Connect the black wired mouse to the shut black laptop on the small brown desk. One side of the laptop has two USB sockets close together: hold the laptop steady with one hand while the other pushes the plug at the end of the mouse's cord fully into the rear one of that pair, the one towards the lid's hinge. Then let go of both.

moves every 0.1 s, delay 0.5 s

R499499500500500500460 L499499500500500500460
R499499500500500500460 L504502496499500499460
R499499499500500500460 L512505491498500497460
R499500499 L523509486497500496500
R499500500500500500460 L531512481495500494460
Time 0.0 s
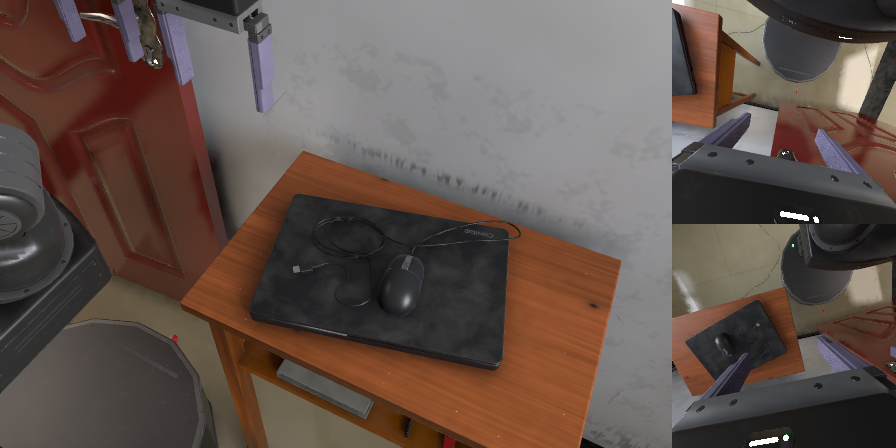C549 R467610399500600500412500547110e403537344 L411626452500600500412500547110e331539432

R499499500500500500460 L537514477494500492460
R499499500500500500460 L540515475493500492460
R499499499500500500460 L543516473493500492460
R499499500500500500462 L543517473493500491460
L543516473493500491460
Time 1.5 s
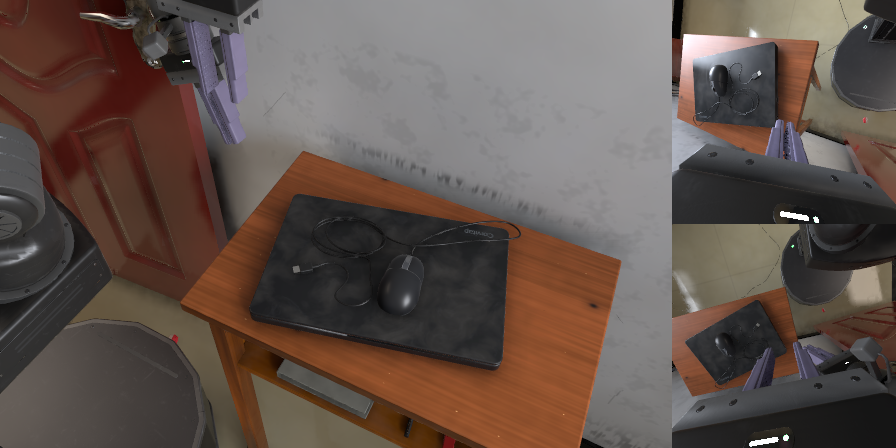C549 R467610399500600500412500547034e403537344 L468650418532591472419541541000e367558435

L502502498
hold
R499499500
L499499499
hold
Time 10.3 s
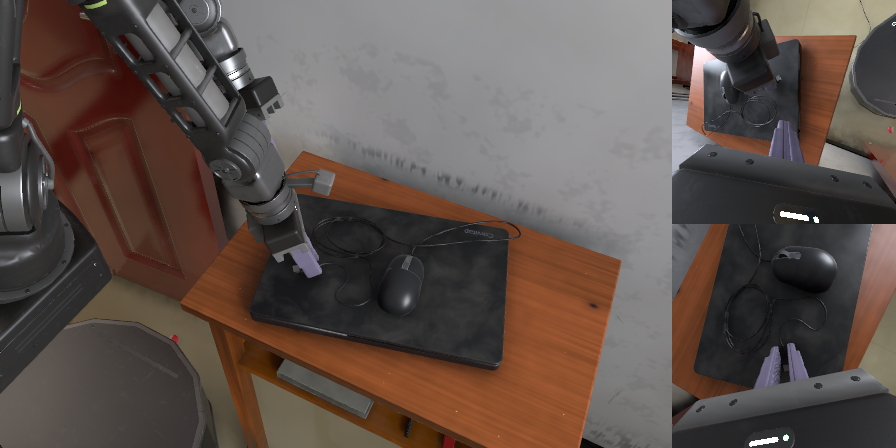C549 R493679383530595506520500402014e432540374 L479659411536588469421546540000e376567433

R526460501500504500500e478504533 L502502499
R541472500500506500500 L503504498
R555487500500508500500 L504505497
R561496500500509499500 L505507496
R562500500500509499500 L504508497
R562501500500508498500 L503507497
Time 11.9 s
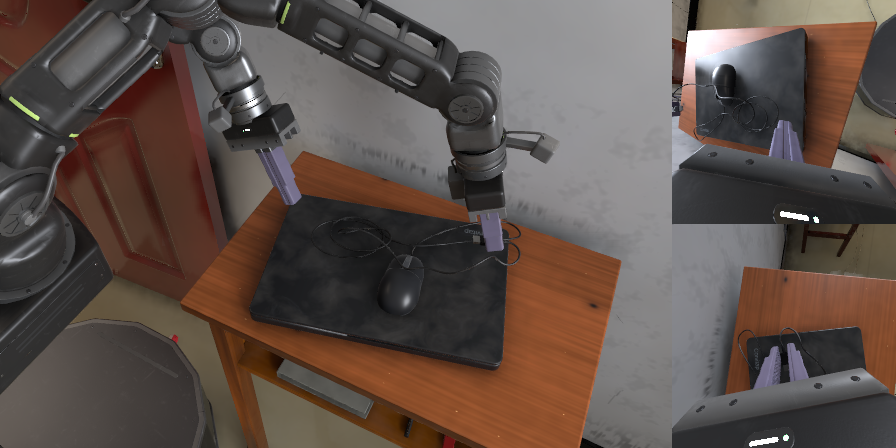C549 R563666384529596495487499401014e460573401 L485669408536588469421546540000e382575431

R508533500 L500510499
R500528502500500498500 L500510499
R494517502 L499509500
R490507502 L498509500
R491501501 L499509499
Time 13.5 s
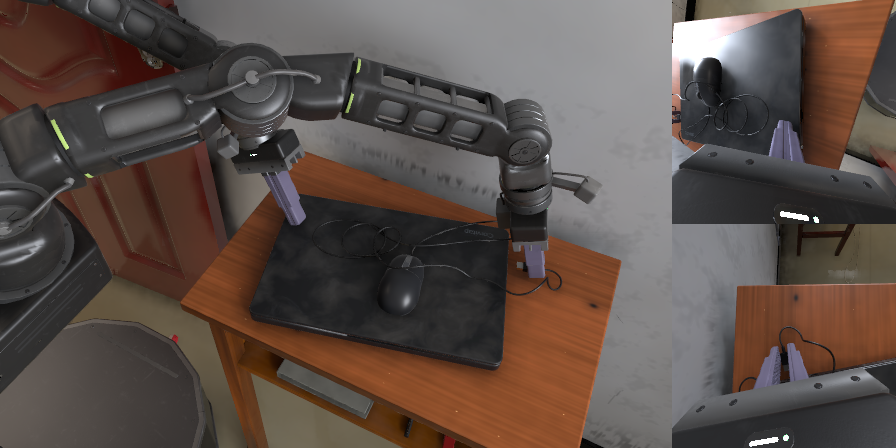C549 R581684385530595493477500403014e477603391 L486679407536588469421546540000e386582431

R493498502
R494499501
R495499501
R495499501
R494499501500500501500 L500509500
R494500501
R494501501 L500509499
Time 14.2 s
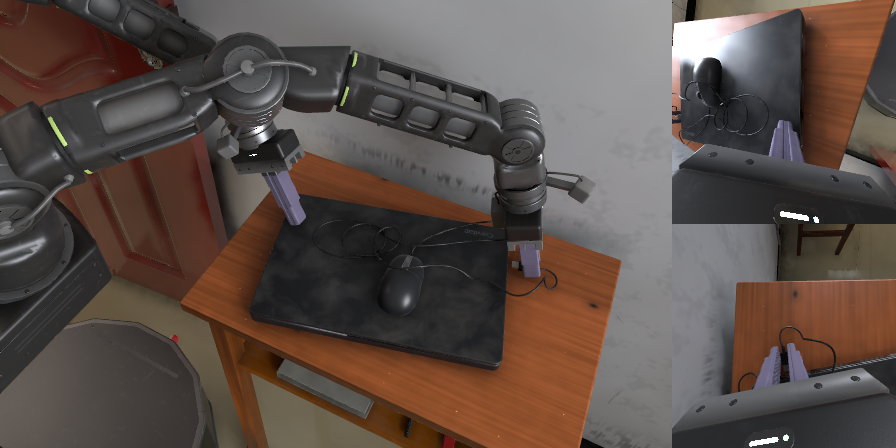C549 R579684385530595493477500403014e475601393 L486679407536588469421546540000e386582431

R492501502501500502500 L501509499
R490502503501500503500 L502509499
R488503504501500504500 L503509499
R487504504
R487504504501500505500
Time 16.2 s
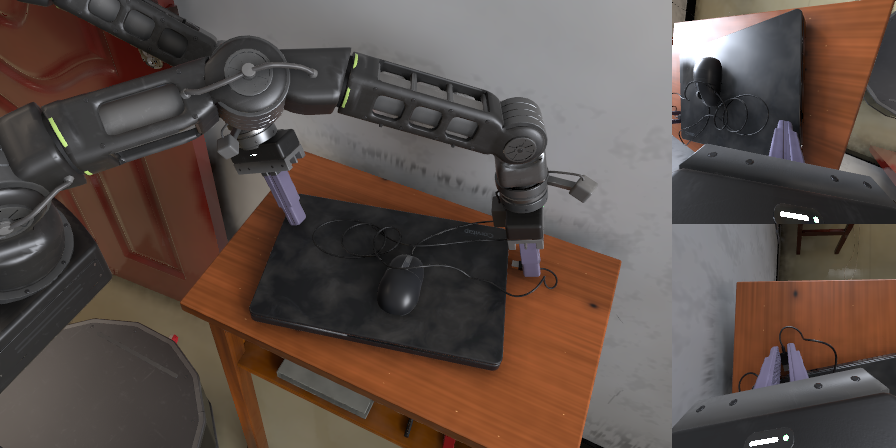C549 R579684385530595493477500403014e476602392 L486679407536588469421546540000e386582431

R498499500
R496500500
R496500500
R497499501
R497499501
R496499501
R495500500
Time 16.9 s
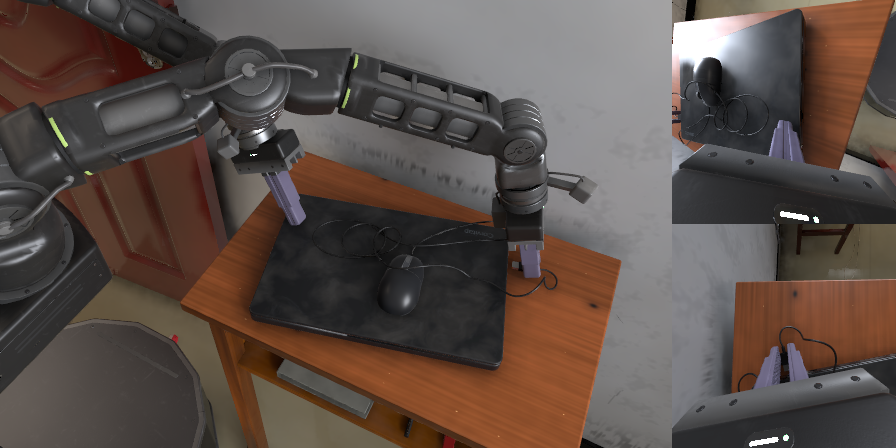C549 R579684385530595493477500403014e476601393 L486679407536588469421546540000e386582431

R494500501 L500509499
R494500502500500501500
R493500502 L501509499
R491501503501500502500 L502509499
R490502504501500503500
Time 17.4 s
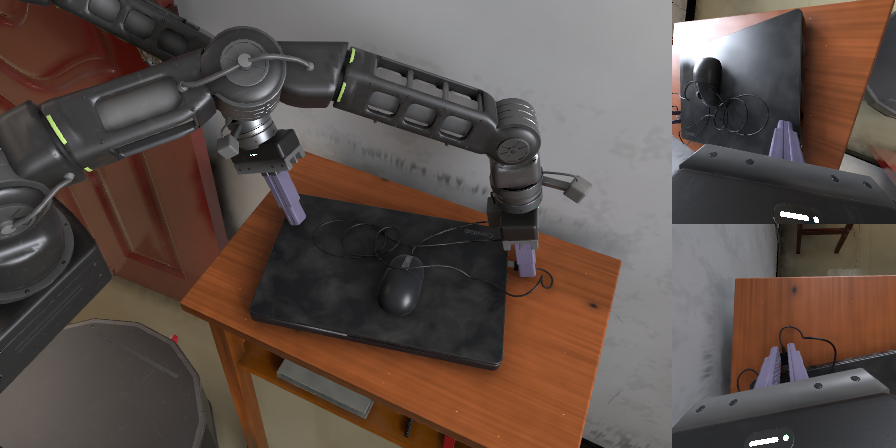C549 R577684386530595493477500403014e474599395 L486679407536588469421546540000e386582431

L503509499
hold
hold
R489503504501500504500 L503509498
R486504505501500505500 L504509498
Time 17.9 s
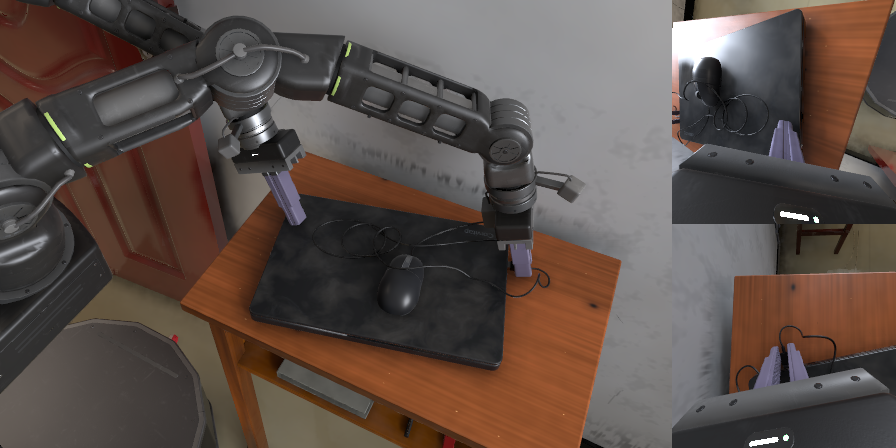C549 R576684386531595493477500403014e473598397 L486679407535588469421546540000e386582430

R485504506
R484505507 L505509498
R484505507502500505500
R487505506502500505500
hold
hold
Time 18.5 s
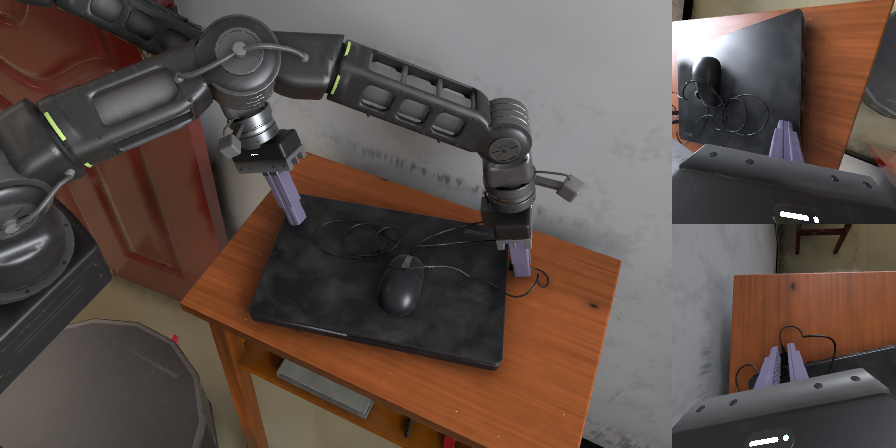C549 R575684386530595492476499403014e473597397 L486679407535589470420545540000e386582430

hold
R491503504501500503500 L501509499
R494501502501500502500 L500509499
R498500501501500501500 L499509499
R500499500500500500500 L498509500
R501498500 L497509500
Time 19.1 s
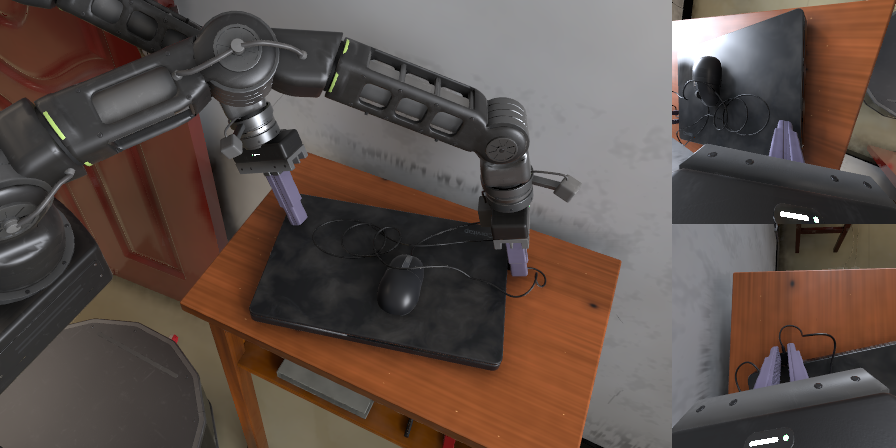C549 R574685386530595492476500403014e472597398 L487679407535589470420545540000e386583430

hold
hold
R500498500500500499520
hold
R499498500
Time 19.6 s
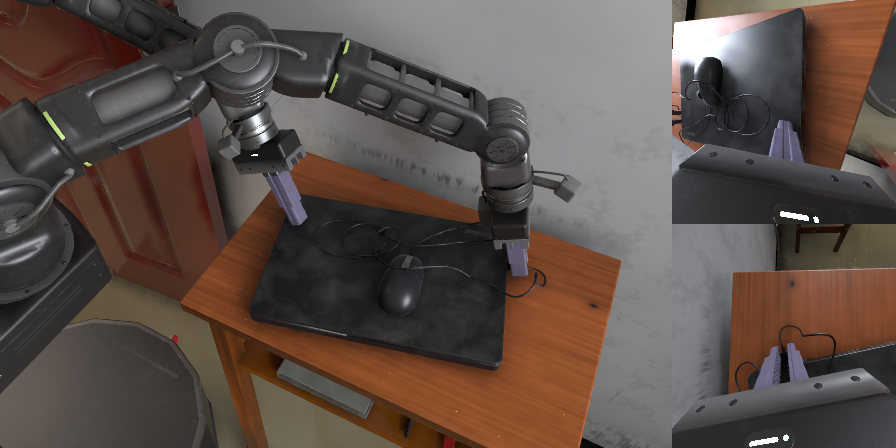C549 R574685386530595492476500403014e473597397 L487679407537588469421547540000e386582431

hold
hold
R499498499 L497508500
R499492499 L497503500
R500485500 L497496500500500501534
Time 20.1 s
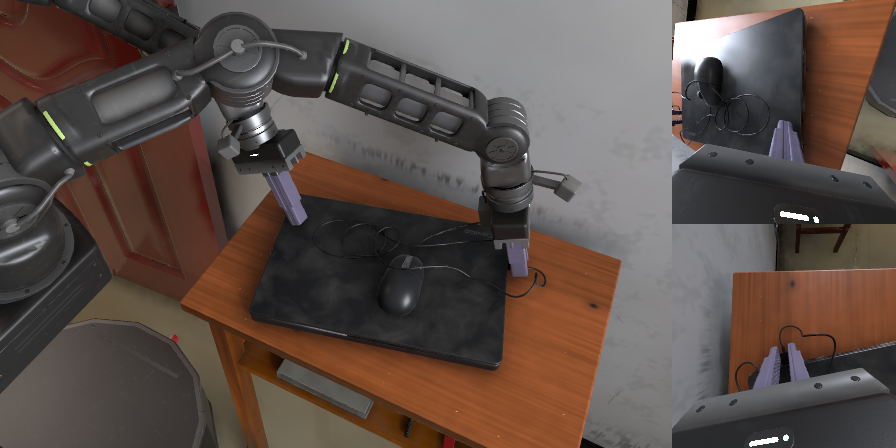C549 R575684386530595492477500403025e472597398 L487679407537588469421547540000e386582431

R500477500 L496486500
R501469498 L494475499
R503464497 L492467499
R506464498 L490467499
R507469497 L491472500
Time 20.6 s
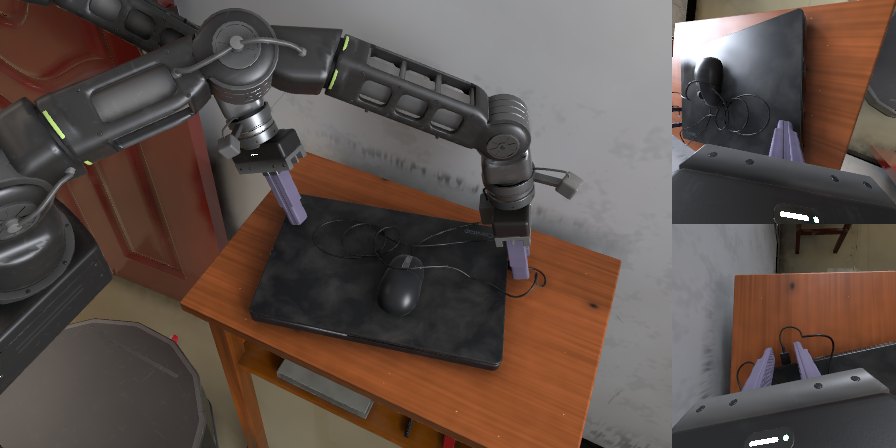C549 R575681386530595492477500403034e472595398 L487679407536588469421546540000e386581431

R506476497 L492478500
R504484498 L494486499
R501490499 L496491499
R500495499 L497496500
L498498500
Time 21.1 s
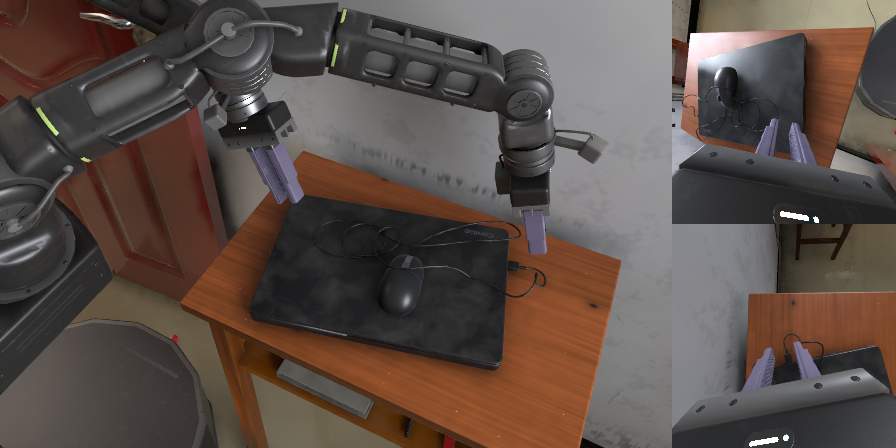C549 R578664385530595492476500403034e473591394 L483664407536588469421546540030e380571430

hold
hold
hold
hold
hold
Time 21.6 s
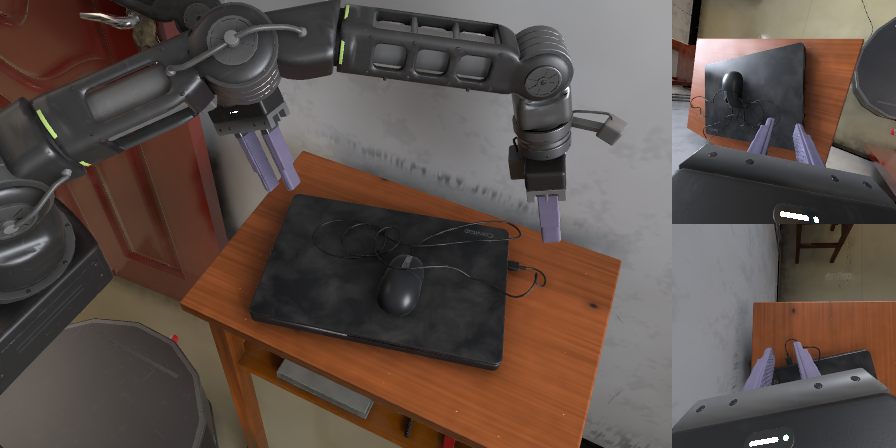C549 R580659385530595492476500403034e474591391 L481659407536588469421546540034e378568430

hold
hold
R498498500
hold
hold
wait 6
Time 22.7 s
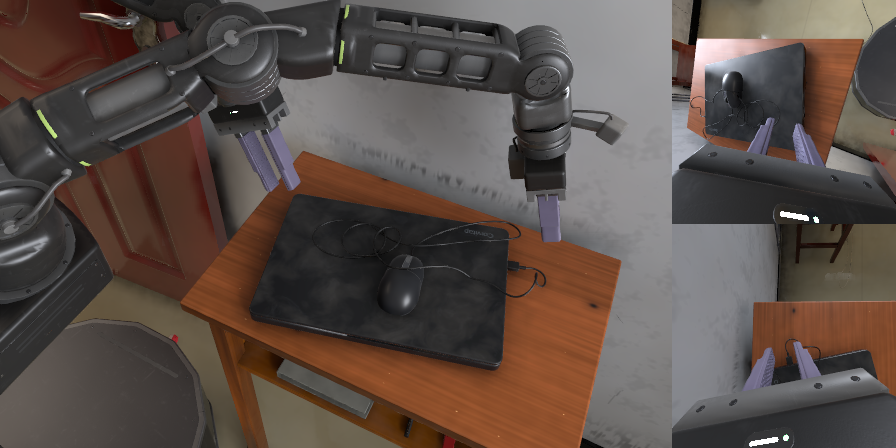C549 R580659385530595492477500403034e474591391 L482659407536588469421546540034e378568430

hold
hold
hold
hold
hold
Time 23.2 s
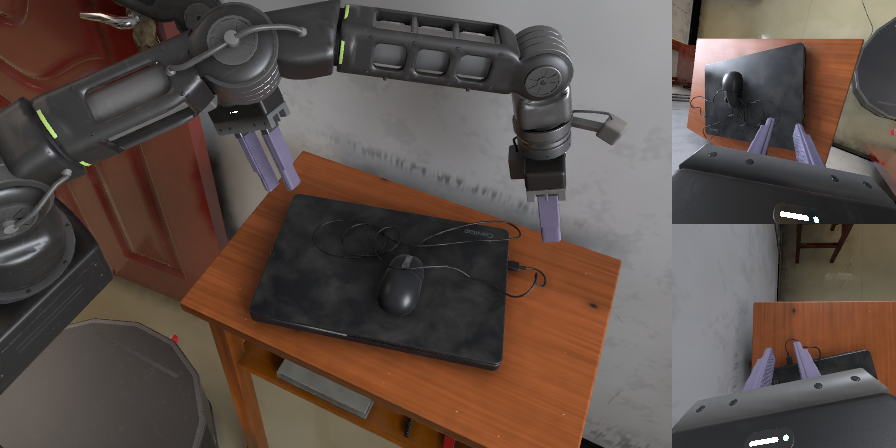C549 R580659385530595492477500403034e474591391 L482659407536588469421546540034e378568430

done
